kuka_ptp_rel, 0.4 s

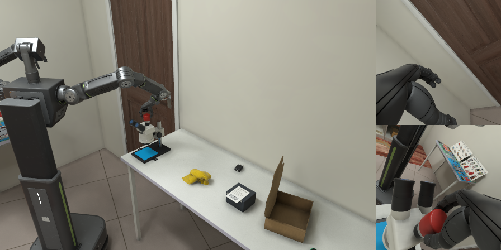R joints -12 114 -35 77 -17 80 44, 301 -551 288, -1 2 -100, -2 100 2, 40, tips 12 12 105, 20 65 106, 6 65 106, -8 33 55, -18 32 50. L joints 107 69 -74 123 72 -73 48, 503 231 551, 33 -7 -94, -93 16 -34, 64, tips 12 -1 105, 20 -78 105, 5 -78 106, -8 -33 55, -18 -33 49. Torso joints 855. Base. Camera -1392 -1048 1156, 87 12 -47, 13 -99 0

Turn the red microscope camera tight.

R: PTP_REL {A1 8.06, A2 3.72, A3 -12.57, A4 6.58, A5 11.65, A6 -12.34, A7 9.35}
R: GRIP(22.3)
R: SET_thumb({thumb_x 2.1, thumb_y 19.0, thumb_z -4.4})
R: SET_index({index_x -0.6, index_y -7.7, index_z -1.4})
R: SET_middle({middle_x -1.0, middle_y -7.6, middle_z -3.5})
R: SET_ring({ring_x 0.0, ring_y 0.0, ring_z -1.4})
R: SET_little({little_x -0.6, little_y -0.1, little_z -1.4})
L: GRIP(64.5)
